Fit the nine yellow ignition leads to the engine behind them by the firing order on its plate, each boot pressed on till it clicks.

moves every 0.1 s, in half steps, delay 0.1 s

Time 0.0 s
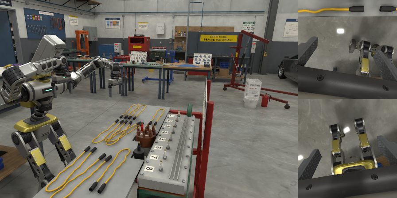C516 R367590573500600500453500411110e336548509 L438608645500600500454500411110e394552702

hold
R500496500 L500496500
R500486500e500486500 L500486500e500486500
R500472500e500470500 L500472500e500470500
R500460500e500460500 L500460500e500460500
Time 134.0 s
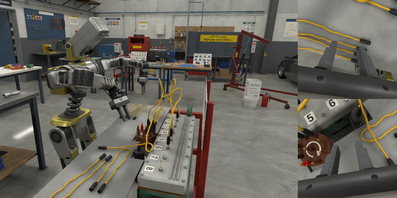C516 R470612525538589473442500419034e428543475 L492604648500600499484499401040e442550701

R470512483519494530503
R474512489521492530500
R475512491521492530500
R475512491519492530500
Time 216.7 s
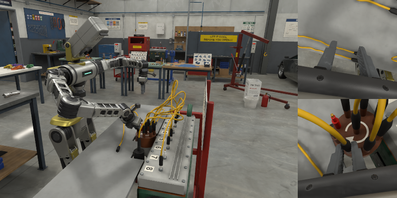C516 R488632546534574558587499451016e417573468 L491604647500600500484500401041e443550701

R498504501
R498494501
hold
R498492501
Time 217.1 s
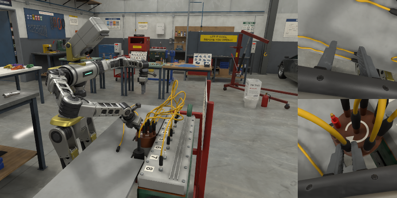C516 R488632546532576556587499451016e418572468 L492604647500600500484500401041e443550701

hold
hold
hold
hold
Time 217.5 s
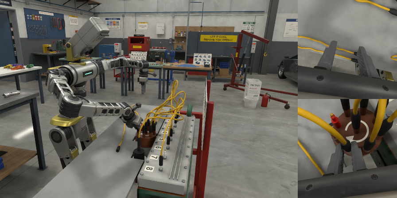C516 R488632546532576556587499451016e418572468 L492604647500600500484500401041e443550701

R498492501500500500511
hold
R498496499
hold
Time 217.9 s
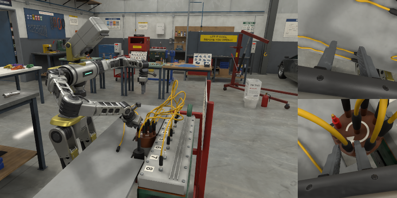C516 R487631546532576556587499451027e418571468 L491603647500600500484500401041e443550701

R495492491
R488474479
R480454466495500504500
R476440459488500510500
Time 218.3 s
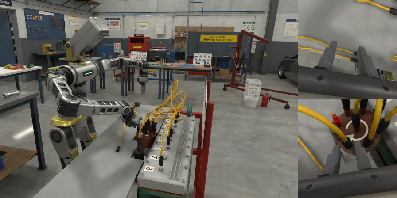C516 R486628543532577556587499451027e414568465 L492604647500600500484500401041e443550701

R476428457479498512500
R476424457471496516500e500438492
R472442458473490514509e501444496
R467478457482476509500
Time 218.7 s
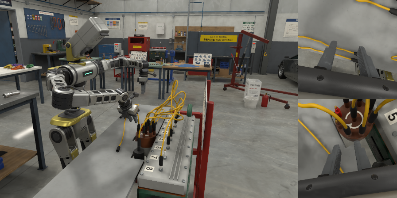C516 R480612534523587543588499453027e413557463 L492604647500600500484500401041e443550701

R466506460486470508510
R468520465481470507500
R472522473475474507500
R477520475471478508500
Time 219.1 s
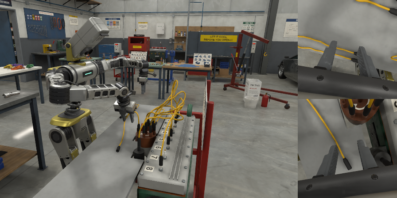C516 R472614525509594532597500474039e412555462 L492604647500600500484500401041e443550701

R479518477469482509500
R480516479469484507500
R482514480466486505506
R483514482464490504500
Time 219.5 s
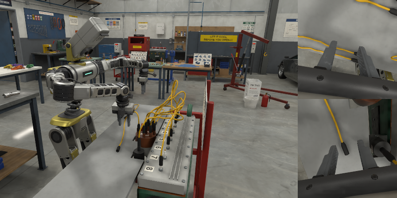C516 R468617520502599512599500486039e416553465 L492604647500600500484500401041e443550701

R485514483464492504505
R486514485464492504500
R487514485464494504506
R487512485464496504500
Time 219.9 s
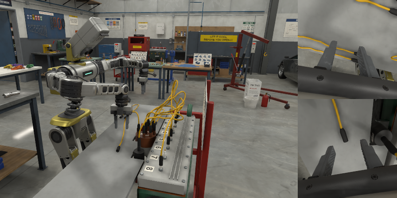C516 R465620517499599485600500492056e424551470 L492604647500600500484500401041e443550701

R488510487463496502507
R488510487463498502500
R488514487465498501506e537496537
R490522488466498503500
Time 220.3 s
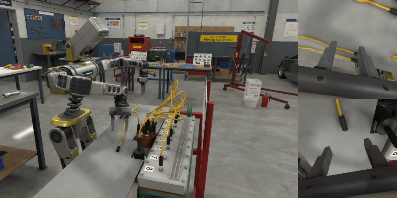C516 R462623514498591459600500494069e432550477 L492604647500600500484500401041e443550701

R493532490471498502500
R495544495484498500500
R498540499492498500500
R498520499
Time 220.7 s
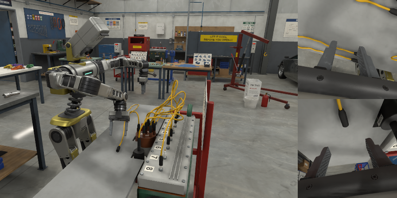C516 R461630512498583444600500496069e437555484 L492604647500600500484500401041e443550701

hold
R500500500
hold
R501514498500500500479
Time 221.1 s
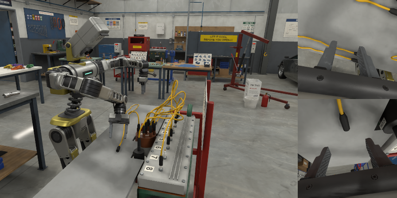C516 R461632512498582443600500496069e437555484 L492604647500600500484500401041e443550701

R500536492
R499554488500500500469
R501558487
R502552491
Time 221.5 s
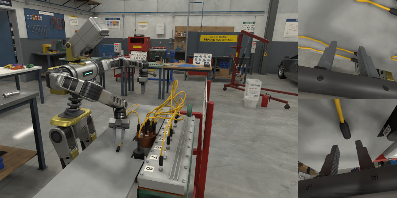C516 R461642510498582443600500496032e437561484 L492604647500600500484500401041e443550701

R501542496
R500528500
R498512501
R500502500
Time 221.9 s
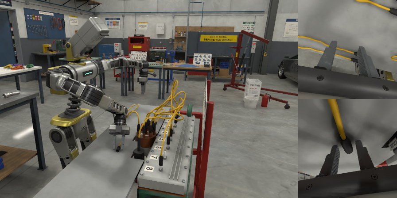C516 R461648509498582443600500496032e437565485 L492604647500600500484500401041e443550701

hold
R500500500500500500468
hold
hold
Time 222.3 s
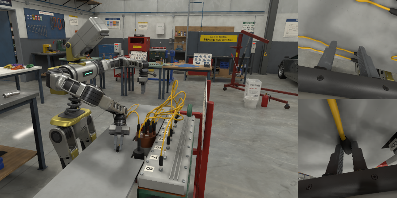C516 R461648509498582443600500496017e437565485 L492604647500600500484500401041e443550701

hold
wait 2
R500472500502502499500
R499446496504502501500e490462480
R498436486514508498500e472450458
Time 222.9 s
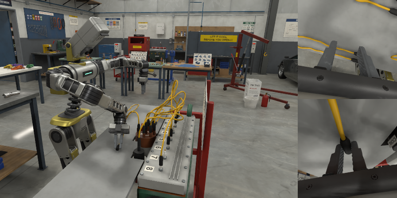C516 R461642509497583444600500495017e436561483 L492604647500600500484500401041e443550701

R495440476522514498500
R493450469529518498500
R493462467532518497500
R495466466531518493500
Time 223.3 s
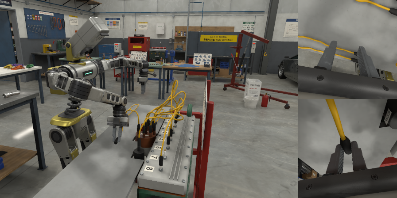C516 R460631503494592463599500483017e424553470 L492604647500600500484500401041e443550701

R493466469531518493500
R495466468531518493500
R497468468531520491500
R503470468528520490500
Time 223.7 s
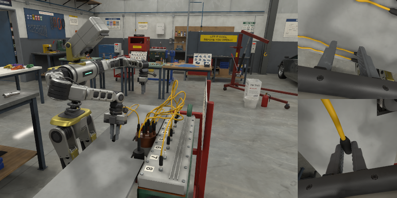C516 R459624496496599486595500470017e407551460 L492604647500600500484500401041e443550701

R506474469528520490500
R510478470528520490500
R515480471528520488500
R521482469527522486500
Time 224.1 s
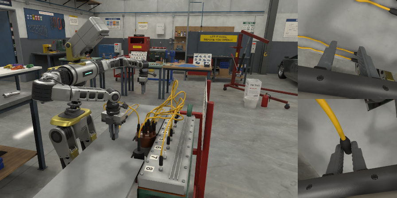C516 R461619490504600507590500456017e394552456 L492604647500600500484500401041e443550701

R525484470527522484500
R530486473525522485500
R532488472524522483500
R534490472524522483500
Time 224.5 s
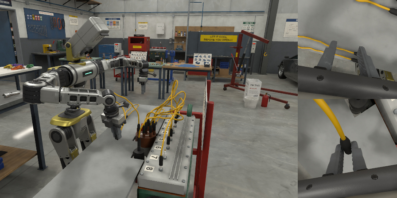C516 R467616483518595524581500442017e387554455 L492604647500600500484500401041e443550701

R534490472524522481500
R534490474521522480500
R534490474521522480500
R538490473521524480500
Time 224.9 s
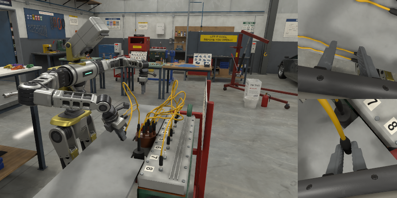C516 R474613478536586536571500429017e383555454 L492604647500600500484500401041e443550701

R541490474519524478500
R544492479516524477500
R552492485516524477500
R564496492514526477500
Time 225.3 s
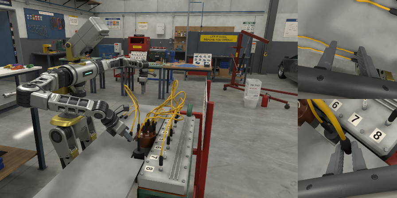C516 R484612473556574538557500418017e383557454 L492604647500600500484500401041e443550701

R576500504513526480500e532506503
R590504516511528480500e550504507
R596508525510528483500
R591526529506522486500
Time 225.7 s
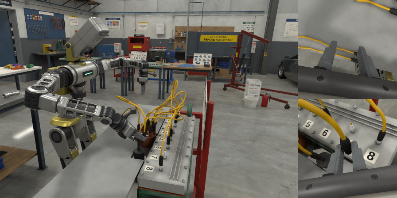C516 R503612476573561531539500408017e393559456 L492604647500600500484500401041e443551701

R578544526504514491500
R564550522501508496500
R553544518
R546530516
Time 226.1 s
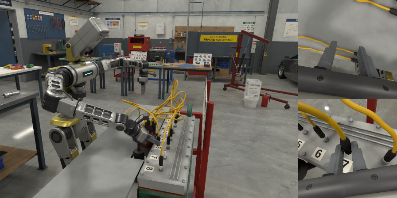C516 R518622480578557526532500405017e408565461 L492604647500600500484500401041e443550701

R541516513
R525506509
hold
hold
